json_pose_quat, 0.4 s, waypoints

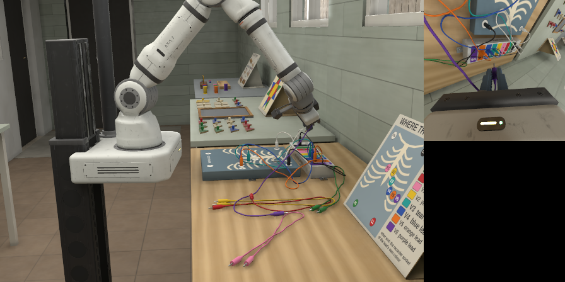R 604 89 990, 22 71 -67, -45 68 58, 10. Base. Camera 410 -1461 1312, -8 97 -23, 100 7 -3
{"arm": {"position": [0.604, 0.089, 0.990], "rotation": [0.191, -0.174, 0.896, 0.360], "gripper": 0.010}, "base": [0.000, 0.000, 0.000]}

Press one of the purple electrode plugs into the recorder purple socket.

{"arm": {"position": [0.626, 0.107, 0.992], "rotation": [0.228, -0.433, 0.824, 0.287], "gripper": 0.000}}
